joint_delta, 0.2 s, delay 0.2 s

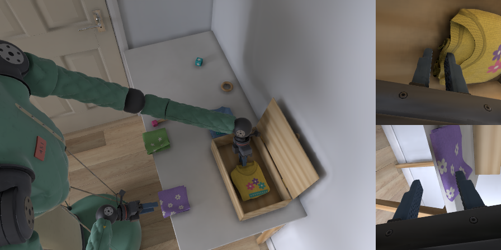R joints -8 41 -64 119 -59 -66 3, 404 -128 790, 91 1 -41, 41 0 91, 50. L joints 39 8 -43 65 50 -78 32, 864 -52 819, 0 -39 -92, 0 -92 39, 20. Torso joints 891. Base. Camera 451 -537 2155, 14 49 -86, 96 -29 -1

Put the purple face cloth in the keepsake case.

L496511506536489484541500 B500500500
